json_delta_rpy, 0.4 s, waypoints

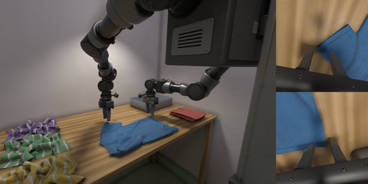R 552 -84 46, 0 0 -100, 99 13 0, 42. L 604 216 46, 0 0 -100, -99 -14 0, 42. Base. Camera -194 462 391, 84 -50 -21, -51 -86 2

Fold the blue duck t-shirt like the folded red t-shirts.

{"right": {"position": {"x": 1.3, "y": -3.0, "z": -31.1}, "rotation": {"roll": 0.1, "pitch": -0.1, "yaw": 0.0}}, "left": {"position": {"x": 4.7, "y": 0.2, "z": -32.2}, "rotation": {"roll": 0.0, "pitch": -0.1, "yaw": 0.0}}}
